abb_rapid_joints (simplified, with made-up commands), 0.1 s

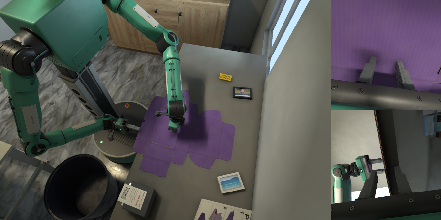R joints -2 36 -70 95 -96 -63 33, 392 -145 823, 99 17 1, 1 0 -100, 35. L joints 54 5 -82 64 58 -80 70, 578 -46 835, -5 -1 -100, -17 99 0, 40. Torso joints 797. Base. Camera 817 -455 1812, -30 43 -85, 89 45 -9
T_ROB_R: MoveAbsJ [-2.3,35.5,-69.5,94.6,-96.2,-62.9,33.3], v10, fine, tool0;
T_ROB_R: g_MoveTo 35.1;
T_ROB_L: MoveAbsJ [54.1,4.6,-81.7,64.4,58.3,-80.2,69.6], v10, fine, tool0;
T_ROB_L: g_MoveTo 39.5;
Set_torso [797.3];
Set_base [0.0,0.0,0.0];

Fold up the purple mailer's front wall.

T_ROB_R: MoveAbsJ [-2.3,35.7,-69.4,95.0,-96.0,-62.7,33.1], v20, fine, tool0;
T_ROB_L: MoveAbsJ [53.8,4.3,-81.8,63.4,58.5,-79.9,69.1], v40, fine, tool0;
T_ROB_L: g_MoveTo 40.2;
Set_base [0.1,-0.1,0.0];
